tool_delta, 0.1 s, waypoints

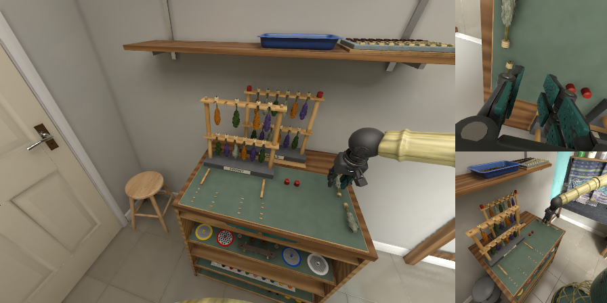R 427 503 482, 12 96 27, -95 4 30, 32. Camera 649, 0 60 80, 100 0 0

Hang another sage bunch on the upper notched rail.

R517460531498518499500
